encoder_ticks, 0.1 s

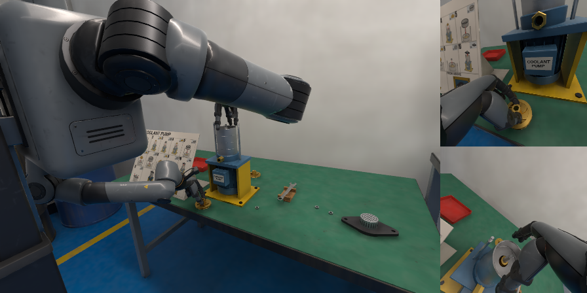R joints 62 36 -60 111 37 -91 74, 574 15 311, 0 -1 -100, 100 7 0, 96, tips 17 -11 122, 29 103 125, 6 105 125, -13 40 67. L joints -15 13 -49 104 -43 -65 107, 420 49 31, 27 -30 -91, -75 -66 -1, 5, tips 17 -31 123, 25 -60 125, 6 -45 63, -14 -43 56. Torso joints 682. Base. Camera -95 -498 456, 74 61 -27, 62 -78 -8
2753,2462,1364,3315,2470,1016,2888,96,17,-11,122,29,103,125,6,105,125,-13,40,67,1881,2196,1488,3230,1562,1303,3265,5,17,-31,123,25,-60,125,6,-45,63,-14,-43,56,682,0,0,2048

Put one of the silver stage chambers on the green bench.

2736,2460,1349,3311,2449,1032,2893,96,16,-11,122,29,104,124,6,105,125,-13,40,66,1880,2196,1488,3220,1559,1311,3272,0,20,-44,119,24,-48,120,6,-45,63,-14,-43,56,682,0,0,2048
